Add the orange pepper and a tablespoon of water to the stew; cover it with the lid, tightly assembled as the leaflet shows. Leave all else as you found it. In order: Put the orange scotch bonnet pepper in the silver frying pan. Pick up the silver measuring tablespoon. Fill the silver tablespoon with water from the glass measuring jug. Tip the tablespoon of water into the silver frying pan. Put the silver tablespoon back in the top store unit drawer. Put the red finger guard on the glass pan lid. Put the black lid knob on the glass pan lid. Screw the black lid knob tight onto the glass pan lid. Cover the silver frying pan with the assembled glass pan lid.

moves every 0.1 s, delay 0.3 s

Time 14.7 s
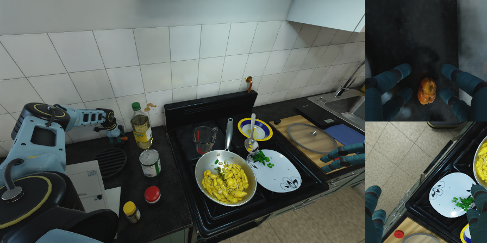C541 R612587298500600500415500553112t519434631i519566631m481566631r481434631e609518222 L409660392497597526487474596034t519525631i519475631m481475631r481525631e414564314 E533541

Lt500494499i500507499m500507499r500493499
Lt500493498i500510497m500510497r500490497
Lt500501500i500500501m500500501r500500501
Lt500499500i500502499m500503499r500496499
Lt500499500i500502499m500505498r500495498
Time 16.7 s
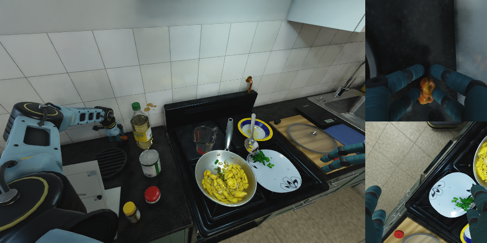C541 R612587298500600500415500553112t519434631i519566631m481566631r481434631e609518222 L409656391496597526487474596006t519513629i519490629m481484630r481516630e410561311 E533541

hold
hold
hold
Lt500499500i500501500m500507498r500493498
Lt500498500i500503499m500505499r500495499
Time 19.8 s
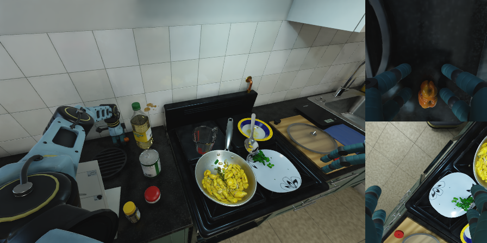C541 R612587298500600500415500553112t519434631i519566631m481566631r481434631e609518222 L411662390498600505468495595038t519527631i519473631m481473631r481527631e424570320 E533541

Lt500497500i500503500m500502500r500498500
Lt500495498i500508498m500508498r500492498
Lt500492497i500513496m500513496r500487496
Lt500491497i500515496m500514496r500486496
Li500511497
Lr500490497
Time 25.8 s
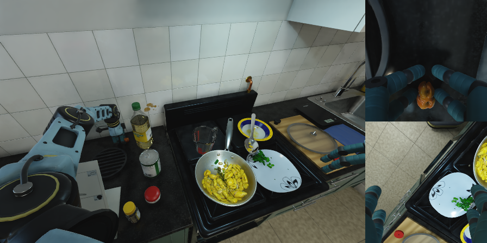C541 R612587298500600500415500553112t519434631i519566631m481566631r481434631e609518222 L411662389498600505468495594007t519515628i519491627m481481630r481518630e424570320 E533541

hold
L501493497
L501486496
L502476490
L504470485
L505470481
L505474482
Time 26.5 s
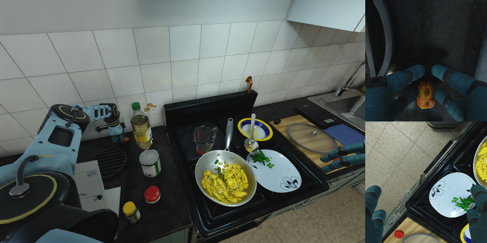C541 R612587298500600500415500553112t519434631i519566631m481566631r481434631e609518222 L412658389498600505468494595007t519514628i519491627m481481630r481518630e420566318 E533541

L504483487
hold
hold
hold
L500498499
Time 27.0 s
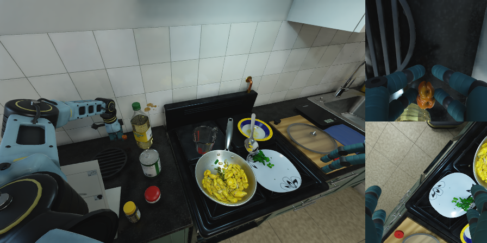C541 R612587298500600500415500553112t519434631i519566631m481566631r481434631e609518222 L413649384498600506468494594007t519514628i519491627m481481630r481518630e411559313 E533541

hold
hold
hold
hold
hold
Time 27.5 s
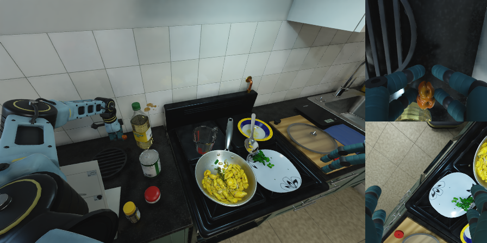C541 R612587298500600500415500553112t519434631i519566631m481566631r481434631e609518222 L413649383498600505468495595007t519514628i519491627m481481630r481518630e410559312 E533541

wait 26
L505492488500502500500
L510485477499505500500
L517475462499508499500
L523469451498510499500
L526464445498511499500
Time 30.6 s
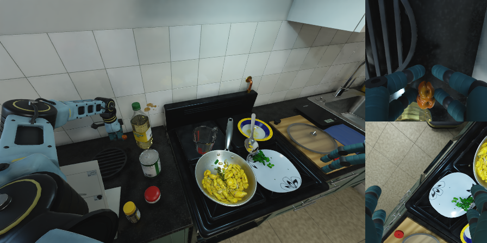C541 R612587298500600500415500553112t519434631i519566631m481566631r481434631e609518222 L414649383498600505468495595007t519514628i519491627m481481630r481518630e410559311 E533541

L528463443497512500500
L532464445497515500500
L537466447497518500500
L545470453497523500500
L552474458497527500500
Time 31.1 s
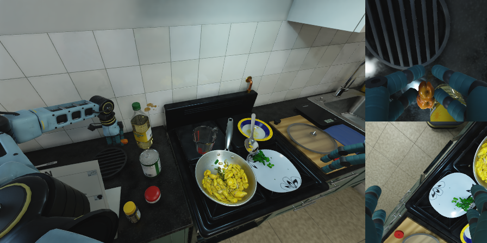C541 R612587298500600500415500553112t519434631i519566631m481566631r481434631e609518223 L424635363499600504483496598007t519514628i519491627m481481630r481518630e395559292 E533541

L560480467497532500500
L566485474498536500500
L570490481498538500500
L571493485498539499500
L572495487499540499500
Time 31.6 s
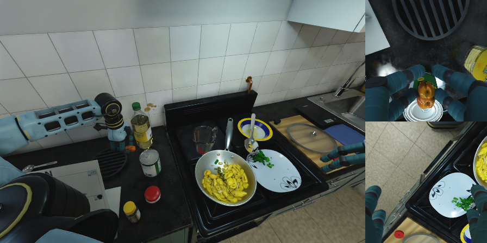C541 R612587298500600500415500553112t519434631i519566631m481566631r481434631e609518223 L445624347499600502518499598007t519514628i519491627m481481630r481518630e394558291 E533541

L572496488500540500500
Re500501502 L573498488501539500500e548490547
L573500488503538501500
L573503489505537501500
L573505490506536501500
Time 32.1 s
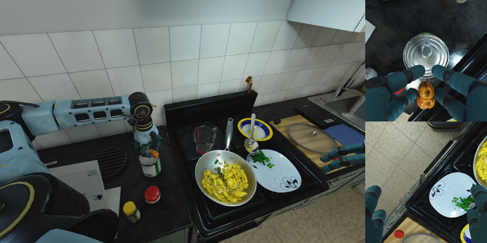C541 R612587298500600500415500553112t519434631i519566631m481566631r481434631e609518222 L473622342499600501567500574007t519514628i519491627m481481630r481518630e408555310 E533541

L573508490507535501500
L572510490509534501500
L572512490510533501500e570497520
L570512491511532501500e569499513
L562511492509529501500
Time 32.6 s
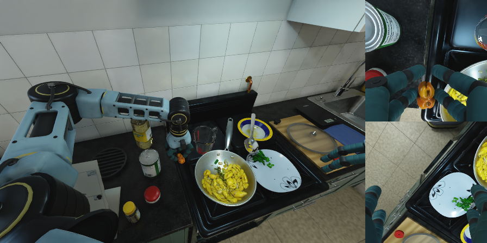C541 R612587298500600500415500553112t519434631i519566631m481566631r481434631e609518222 L500623340498600507593499536007t519514628i519491627m481481630r481518630e427553323 E533541

L550509493508523500500
L532504495505515500500
L515502497
L504501498501503499500
hold
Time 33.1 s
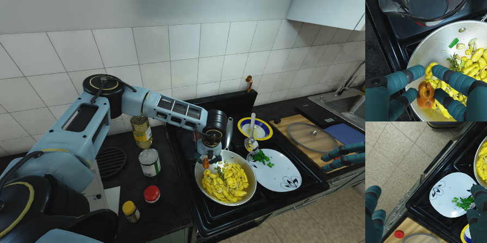C541 R612586298500600500415500553112t519434631i519566631m481566631r481434631e608518222 L528627338501598521600500492007t519514628i519491627m481481630r481518630e454552329 E533541

hold
hold
hold
hold
L499500500
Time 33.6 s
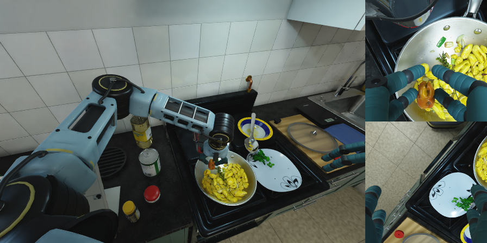C541 R612586298500600500415500553112t519434631i519566631m481566631r481434631e609518222 L531628337503597522599500487007t519514628i519491627m481481630r481518630e456552329 E533541

L498500501
hold
hold
hold
hold
hold
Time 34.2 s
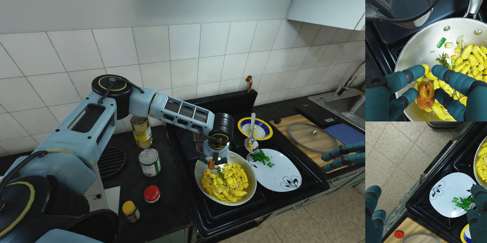C541 R612586298500600500415500553112t519434631i519566631m481566631r481434631e608518222 L530628338503597522599500488007t519514628i519491627m481481630r481518630e455552329 E533541

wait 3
L500508499
L501518499
L501530500
L501536500
L501535500
L500529499
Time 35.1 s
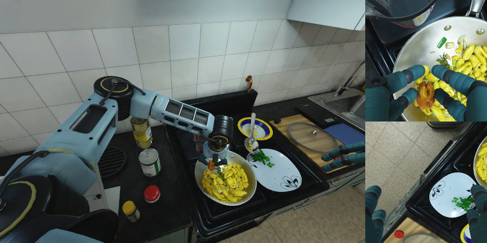C541 R612586298500600500415500553112t519434631i519566631m481566631r481434631e609518222 L531631338503597522599500488007t519514628i519491627m481481630r481518630e456553330 E533541

L499522499
L499515499
L499509499
L499504499
Lt500503501i500496501m500506498r500495498
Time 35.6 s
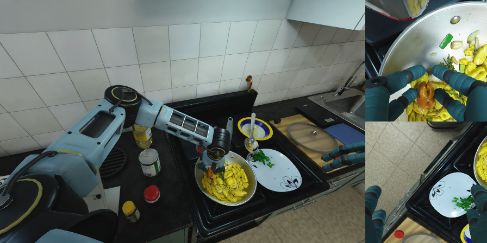C541 R612586298500600500415500553112t519434631i519566631m481566631r481434631e608518222 L531644338503597522599500488007t519514628i519491627m481481630r481518630e459560329 E533541

Lt500508502i500488503m500498500r500502500
Lt500511503i500484504m500493501r500508501
Lt500509502i500486503m500493501r500508501
Lm500494501r500507501
Lm500497501r500503501
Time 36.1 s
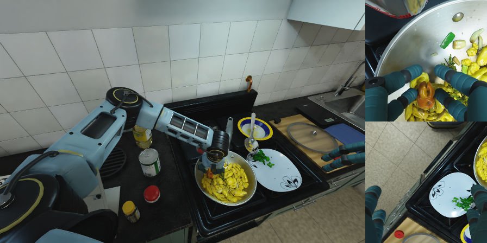C541 R612586298500600500415500553112t519434631i519566631m481566631r481434631e608518222 L531646338503597522599500488022t519521630i519482630m481479630r481521630e460561329 E533541

hold
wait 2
L499489499
L499477499499500500500
L499459500493500501500
L499447500486500502500
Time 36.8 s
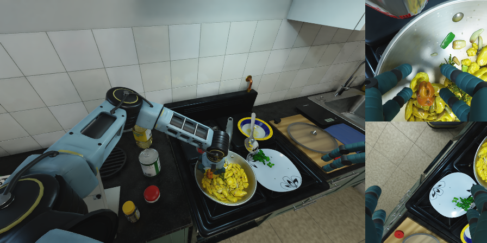C541 R612586298500600500415500553112t519434631i519566631m481566631r481434631e608518222 L531645338503597522599500488036t519526631i519474631m481473631r481527631e459560329 E533541

L500446501482500503500
L500454500482500503500
L500470500
L500484499493500501500
hold
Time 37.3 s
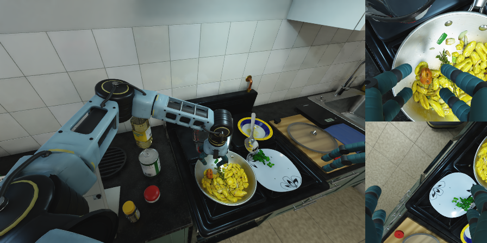C541 R612586298500600500415500553112t519434631i519566631m481566631r481434631e609518222 L531627339501600506599500488036t519526631i519474631m481473631r481527631e456554330 E533541

L499497499
hold
hold
hold
hold
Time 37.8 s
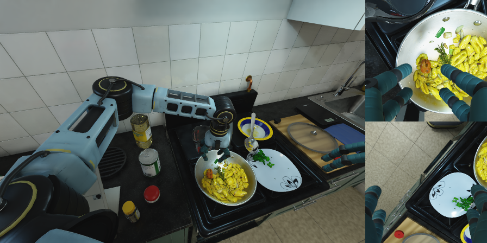C541 R612586298500600500415500553112t519434631i519566631m481566631r481434631e608518222 L531623338500600500599500488036t519526631i519474631m481473631r481527631e456553329 E533541

Lt500506502i500494502m500495502r500506502
Lt500519503i500481503m500482503r500518503
Lt500528502i500470502m500470501r500531501
Lt500532498i500468499m500468498r500534498
Lt500523497i500475497m500475497
Li500485497
Lt500505499
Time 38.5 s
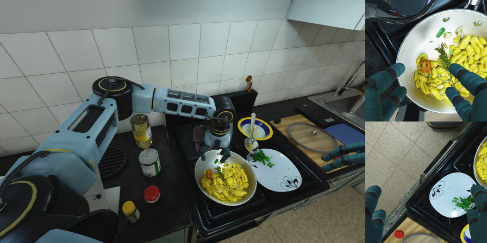C541 R612586298500600500415500553112t519434631i519566631m481566631r481434631e608518222 L531623338500600500599500488067t519543634i519459634m481459634r481541634e456553329 E533541

hold
L497499499t500495500i500504500m500504500r500495500
L487497500500502500500t500495500r500495500
L474495501500505500500t500490500i500510500m500510500r500490500e477493499
Re500501502 L456491503500508500500t500489500i500511500m500511500r500489500e459493497
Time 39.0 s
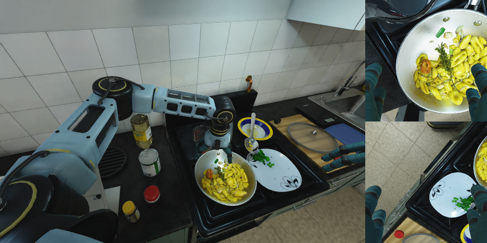C541 R612586298500600500415500553112t519434631i519566631m481566631r481434631e608518222 L531623338500600500599500488112t519566631i519435631m481435631r481565631e456553329 E533541

L442488505500510500500t500489500i500510500m500511500r500489500e447495494
L433487506500511500500t500489500i500510500m500510500r500489500e439496489
L429488506500511500500t500489494i500510498m500510498r500489496
L428489507500511501500t500489489i500510494m500510493r500489491
L429490507499512501500t500483482i500511487m500511487r500486484
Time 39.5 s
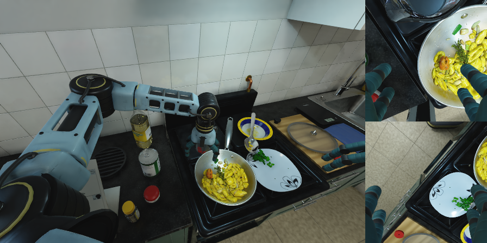C541 R612586298500600500415500553112t519434631i519566631m481566631r481434631e608518222 L517620339501600500598500479086t519551631i519448632m481448632r481551631e444551328 E533541

L429493508499512501500t500486485i500516483m500516483r500485484
L429495509500512501500t500489489i500514485m500514485r500488487
L428498510500512501500t500497496i500511489m500511489r500491491
L428500511500512501500t500498498i500507493m500507493r500497496
L428501512500512501500t500498498i500502497m500502497r500498497e462512460
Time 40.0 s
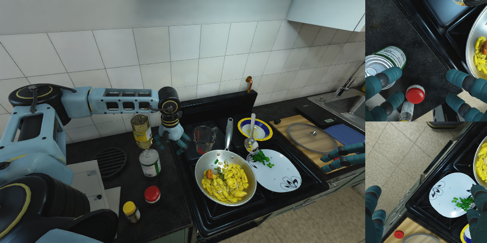C541 R612587298500600500415500553112t519434631i519566631m481566631r481434631e609518222 L488617342501600500593499463046t519529613i519466619m481467619r481532617e418552318 E533541

L429502512500512501500i500502498m500502498r500498498e468512459
L429503513500512501500t500499499e474513461
L429503512500512501500t500497499i500505498m500505498r500495498
L429504511500512501500t500499500i500501500m500501500r500499500
L429505511500511501500i500500499
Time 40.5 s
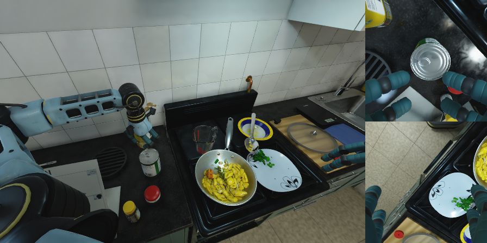C541 R612586298500600500415500553112t519434631i519566631m481566631r481434631e609518222 L456616348501600500585499447033t519525609i519475610m481475610r481525609e398557297 E533541

L428507510500511501500t500501500i500499500
L428507510501512501500i500499500m500499500e491507476
L428508508501512501500
L429509508501512502500
L429509508500512502500
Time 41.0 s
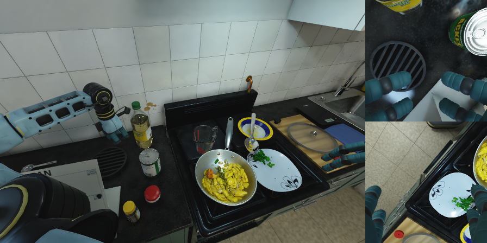C541 R612586298500600500415500553112t519434631i519566631m481566631r481434631e609518222 L427619352501600500575499433031t519524609i519476609m481477609r481523609e391560284 E533541

L430509508500511502500
L439507506501510501500e499500497
L450506504501508501500e500502500
L468503502
hold
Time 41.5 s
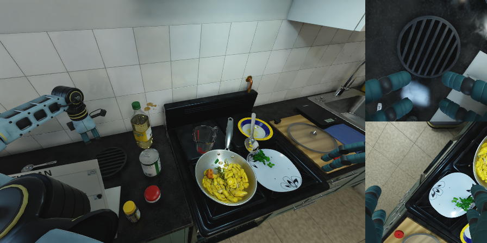C541 R612586298500600500415500553112t519434631i519566631m481566631r481434631e609518222 L401623355501600499564499423032t519524609i519476609m481476609r481524609e390561280 E533541

hold
hold
hold
hold
hold
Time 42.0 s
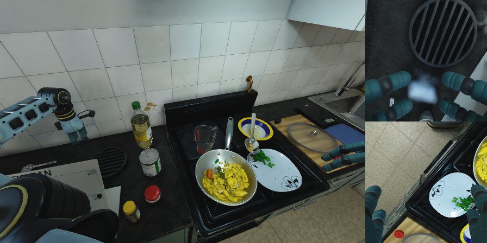C541 R612586298500600500415500553112t519434631i519566631m481566631r481434631e609518222 L391624356500600500559500420032t519524609i519476609m481476609r481524609e390561279 E533541

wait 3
L501498498 B498501499
B492506497
B484512494
L497500497 B476518490
B469524487
B462530485
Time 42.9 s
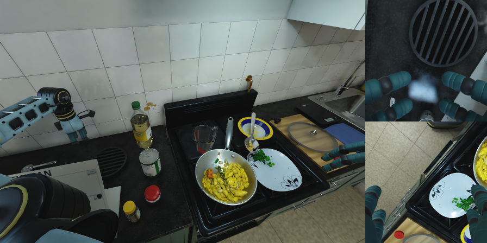C541 R612586298500600500415500553112t519434631i519566631m481566631r481434631e608518222 L390624356500600500559500420032t519524609i519476609m481476609r481524609e389561279 E533541

B456534483
B451537481
B448539479
B447541478
B446542478
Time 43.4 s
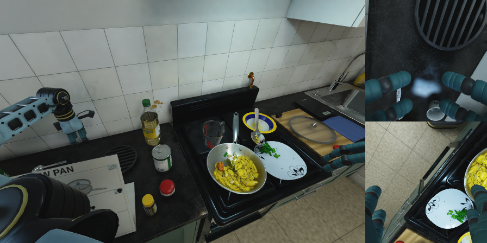C541 R612586298500600500415500553112t519434631i519566631m481566631r481434631e609518222 L390624356500600500560500420032t519524609i519476609m481476609r481524609e389561279 E533541

B447542479
B449540480
B452537481
B456533482
B462529485
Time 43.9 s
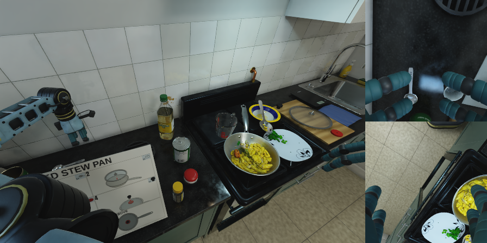C541 R612586298500600500415500553112t519434631i519566631m481566631r481434631e609518223 L391624356500600500560500420032t519524609i519476609m481476609r481524609e390561280 E533541

B469524488
B477518490
B485512493
B493505497
hold
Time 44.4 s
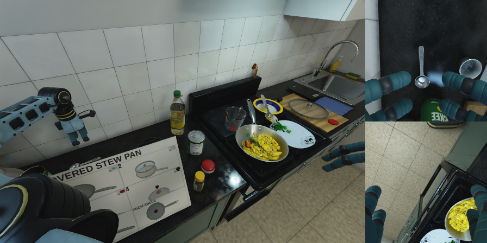C541 R613586298500600500415500553112t519434631i519566631m481566631r481434631e610518223 L392624356500600500560500420032t519524609i519476609m481476609r481524609e391561280 E533541

hold
hold
hold
hold
hold
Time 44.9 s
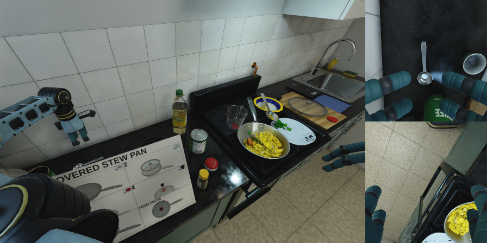C541 R613586298500600500415500553112t519434631i519566631m481566631r481434631e609518222 L391624356500600500560500420032t519524609i519476609m481476609r481524609e390561279 E533541

hold
hold
L503511500
L503525502500499500500
L504543504500498500500
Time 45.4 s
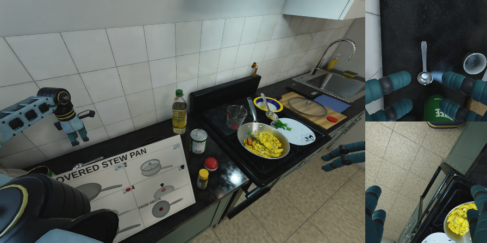C541 R613586298500600500415500553112t519434631i519566631m481566631r481434631e610518222 L391624356500600500560500420032t519524609i519476609m481476609r481524609e390561279 E533541

L505554506500497500500
L505554506501497500500
L504545505501497501500
L503528502
L502513500
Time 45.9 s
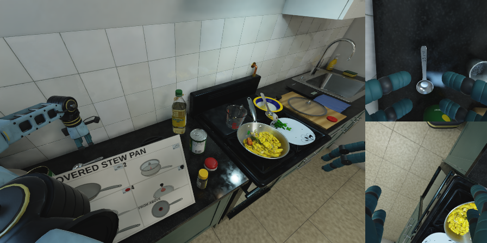C541 R612586298500600500415500553112t519434631i519566631m481566631r481434631e609518223 L392636358500600499561499421032t519524609i519476609m481476609r481524609e391561284 E533541

hold
hold
hold
hold
hold
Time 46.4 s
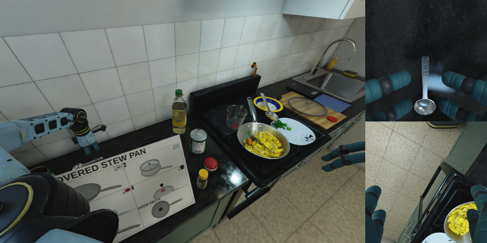C541 R612586298500600500415500553112t519434631i519566631m481566631r481434631e609518222 L393648359499600500563500422032t519524609i519476609m481476609r481524609e394560289 E533541

hold
L501499499
hold
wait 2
L499505498t500499500i500501500
L498512497m500501500r500499500
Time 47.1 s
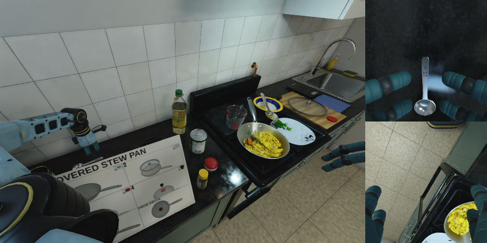C541 R612586298500600500415500553112t519434631i519566631m481566631r481434631e609518222 L393648359499600500563500422032t519524609i519476609m481476609r481524609e394560290 E533541

L497521496t500498499i500503498m500504498r500496498
L496528495t500498500i500502500m500503500r500498500
L495530495i500503499m500503499r500497499
L496529495t500500501i500500501m500500501r500500501
L497525496t500499499i500502499m500502499r500497499
L498520497t500499501i500500501m500500501r500500501
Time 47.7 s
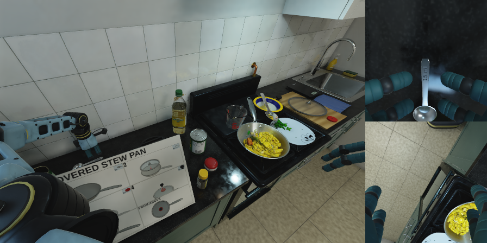C541 R612586298500600500415500553112t519434631i519566631m481566631r481434631e609518222 L392656358500600499563500422028t519522609i519478608m481479608r481521609e396560294 E533541

L499515498t500499500
L500511498
L500507498r500501500
hold
hold
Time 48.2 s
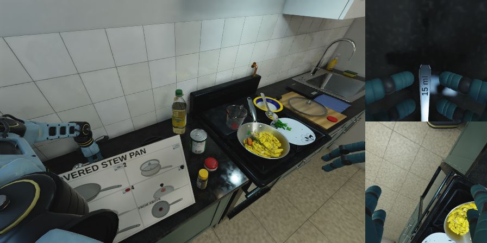C541 R612586298500600500415500553112t519434631i519566631m481566631r481434631e609518222 L391665358500600500563500422026t519521609i519479609m481480609r481520609e399560299 E533541

Lm500499500
hold
Lt500495500i500505500m500505500r500495500
hold
hold
Lt500496500i500505500m500505500r500495500
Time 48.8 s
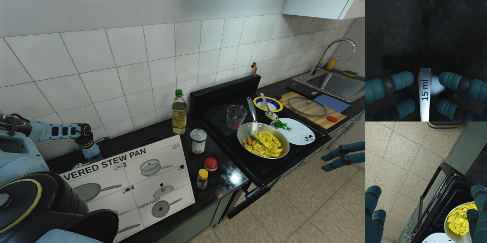C541 R612586298500600500415500553112t519434631i519566631m481566631r481434631e609518223 L391666358500600500563500422025t519521609i519479609m481479609r481521609e400561301 E533541

Lt500496501i500504501m500505501r500496501
L500500499t500496501i500504501r500496501
Lt500496501i500504501m500505501r500496501
Lt500495500i500505500m500499500r500499500
Lt500501500i500505500m500499500r500501500
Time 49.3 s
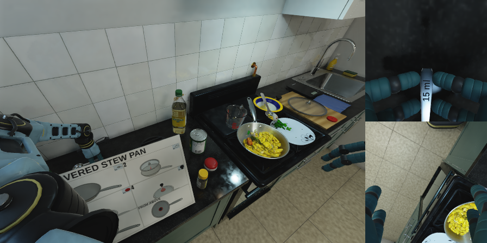C541 R612586298500600500415500553112t519434631i519566631m481566631r481434631e609518223 L391666358500600500563500422010t519513609i519487609m481487609r481513609e400561301 E533541

Lt500499499i500502498m500502498r500498498
Lt500498498i500503497m500506497r500495497
hold
hold
hold
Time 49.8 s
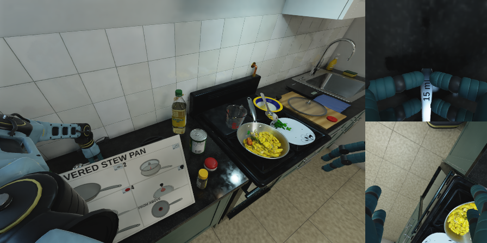C541 R612586298500600500415500553112t519434631i519566631m481566631r481434631e609518223 L391666358500600500563500422005t519511608i519490609m481488609r481513609e400561301 E533541

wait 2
L500497498
L500494498
L500488499
L501483499
L501475498e489496486
L501469498e488494483
L500468498
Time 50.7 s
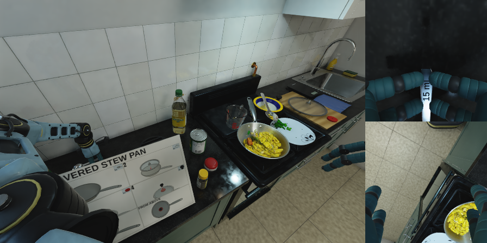C541 R612586298500600500415500553112t519434631i519566631m481566631r481434631e609518222 L391664358499600500563500422004t519510608i519490608m481490608r481511608e398560298 E533541

L500471499
L500480499
hold
hold
hold
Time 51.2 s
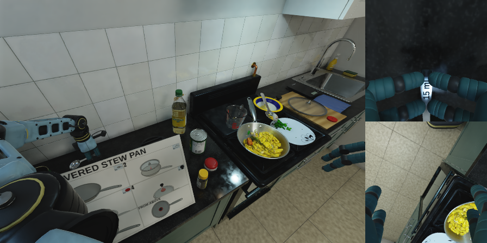C541 R612586298500600500415500553112t519434631i519566631m481566631r481434631e609518222 L391654358499600500563501422003t519510608i519490608m481492607r481509607e395559292 E533541

hold
L501486497
L502472496
L504454494500499500500
L506442491500496500500
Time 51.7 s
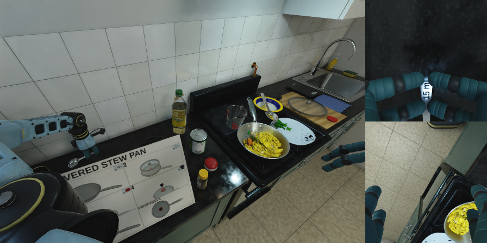C541 R612586298500600500415500553112t519434631i519566631m481566631r481434631e609518222 L391652358499600500563500422003t519510608i519490608m481492607r481509607e394558291 E533541

L511435489500487500500e490496473
L515432487500478500500e491497474
L521433485499468500500e493498478
L525435483499460500500
L528437482499454499500
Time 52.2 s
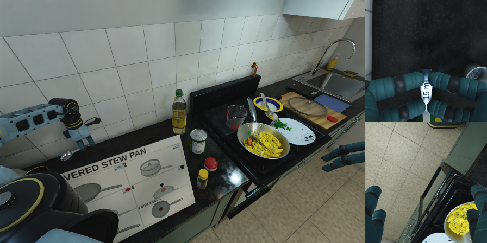C541 R612586298500600500415500553112t519434631i519566631m481566631r481434631e609518222 L394632355500600501569501427003t519509608i519490607m481492607r481509607e391556282 E533541

L530438481499450499500
L535440480499448499500e499499498
L540444480499446500500e500501504
Re500500500 L548451481499444500500i500503499m500502499r500498499e502495509
L555460481499444500500e504492515
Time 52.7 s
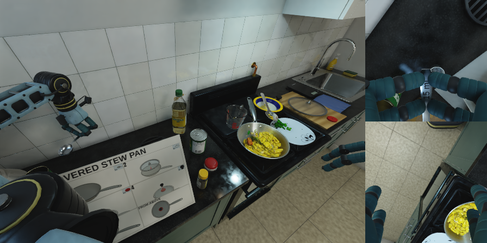C541 R612586298500600500415500553112t519434631i519566631m481566631r481434631e609518222 L405605349500600501598500478002t519509608i519491607m481492607r481509607e389555274 E533541

L562472482499445500500
L567482483499446499500t500498499
L569490484499448499500
L570494484499449499500
L571496485499450499500
